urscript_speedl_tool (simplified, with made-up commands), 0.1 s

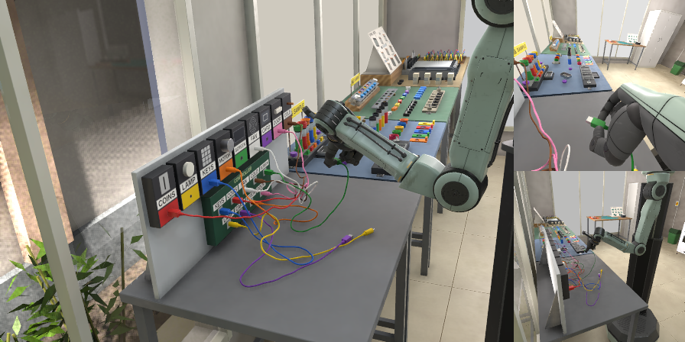R 199 524 1343, -24 89 39, 84 -1 54, 3, tips 22 39 128, 24 69 131, 8 54 76, -13 52 68. Base. Camera 1550, -3 36 93, 100 8 0

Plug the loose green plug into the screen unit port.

speedl(in_tool([0.094, -0.188, -0.061, 0.37, 0.02, -0.62]), a=5)
rq_move(255)
set_thumb([0.000, 0.000, 0.000])
set_index([0.000, 0.000, 0.000])
set_middle([0.000, 0.000, 0.000])
set_ring([0.000, 0.000, 0.000])
set_base([0.000, 0.000, 0.00])
